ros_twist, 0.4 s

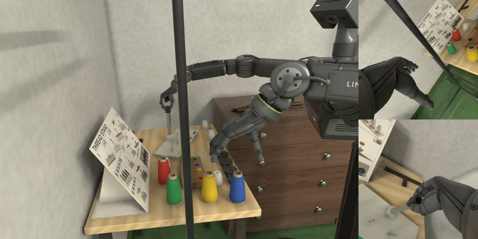R 741 -262 197, 2 -2 -100, 100 -8 2, 16, tips 13 24 104, 20 54 105, 5 53 105, -8 35 47, -18 35 43. L 370 422 317, 0 0 -100, -100 0 0, 81, tips 13 10 103, 18 -89 104, 3 -89 105, -11 -90 102, -24 -88 86. Base. Camera 358 949 605, 24 -90 -35, -97 -24 -6

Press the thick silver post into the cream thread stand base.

right_twist: {linear: {x: 0.000, y: 0.000, z: -0.070}, angular: {x: 0.00, y: 0.00, z: 0.00}}
right_gripper: {position: 0.002}
right_thumb: {thumb_x: 0.000, thumb_y: 0.000, thumb_z: 0.000}
right_index: {index_x: 0.000, index_y: 0.000, index_z: 0.000}
right_middle: {middle_x: 0.000, middle_y: 0.000, middle_z: 0.000}
right_ring: {ring_x: 0.000, ring_y: 0.000, ring_z: 0.000}
right_little: {little_x: 0.000, little_y: 0.000, little_z: 0.000}
left_twist: {linear: {x: 0.000, y: 0.000, z: 0.000}, angular: {x: 0.00, y: 0.00, z: 0.00}}
left_gripper: {position: 0.081}
left_thumb: {thumb_x: 0.000, thumb_y: 0.000, thumb_z: 0.000}
left_index: {index_x: 0.000, index_y: 0.000, index_z: 0.000}
left_middle: {middle_x: 0.000, middle_y: 0.000, middle_z: 0.000}
left_ring: {ring_x: 0.000, ring_y: 0.000, ring_z: 0.000}
left_little: {little_x: 0.000, little_y: 0.000, little_z: 0.000}
cmd_vel: {linear: {x: 0.000, y: 0.000}, angular: {z: 0.000}}
